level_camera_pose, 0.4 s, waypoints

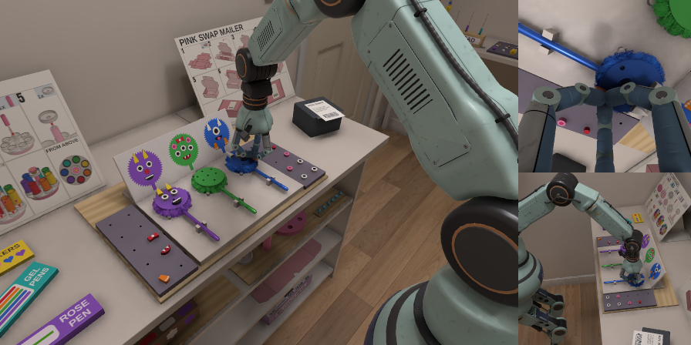R 7 546 758, 1 100 -1, -72 1 70, 0, tips 0 -7 133, 7 4 133, -7 5 133. Base. Camera 606, 3 62 78, 100 -4 0
R502636440501600499428501570000t500500500i500500500m500500500 B500500500

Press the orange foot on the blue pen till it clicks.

R502638440501600499428501570018t500521483i475486474m525485475
